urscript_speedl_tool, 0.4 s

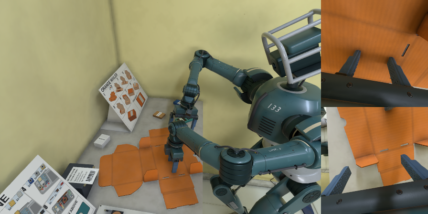R 92 647 822, -19 97 -13, -96 -22 -19, 110. L 40 726 657, -10 99 -2, 19 0 -98, 60. Base. Camera 742, -1 53 85, 100 2 0

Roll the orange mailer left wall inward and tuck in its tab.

speedl(in_tool([-0.006, -0.005, 0.030, 0.00, 0.00, 0.00]), a=5) # right
rq_move(0) # right
speedl(in_tool([0.000, 0.000, 0.000, 0.00, 0.00, 0.00]), a=5) # left
rq_move(117) # left
set_base([0.000, 0.000, 0.000])
